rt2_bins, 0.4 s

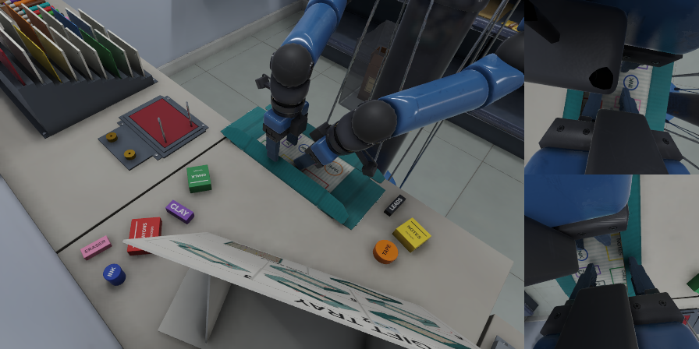R 377 -122 833, -3 0 -100, 100 -9 -3, 60. L 360 -64 819, -4 -51 -86, -100 9 -1, 34. Base. Camera 818 134 1384, -50 -35 -79, -62 79 4

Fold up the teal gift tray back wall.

0 127 128 127 128 128 128 92 128 128 128 128 128 128 162 128 128 128
